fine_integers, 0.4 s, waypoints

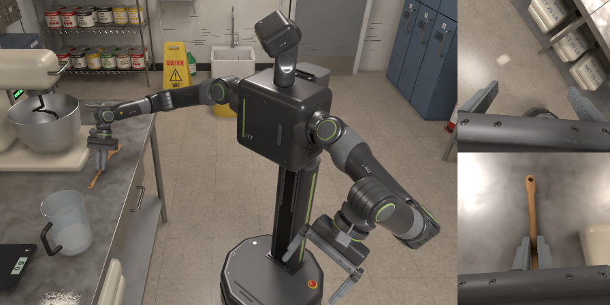R 515 -526 17, 42 27 -87, 65 -76 7, 10. L 543 459 274, 42 -22 -88, 3 -97 26, 110. Camera 1003 674 915, -59 -58 -57, -70 71 0
51501,-52625,1704,-27407,-10412,-7632,1042,54315,45897,27411,28238,1260,6202,11000

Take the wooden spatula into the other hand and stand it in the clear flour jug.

52020,-52138,5785,-27379,-10733,-7735,0,62195,39596,26429,25503,4738,5903,7000
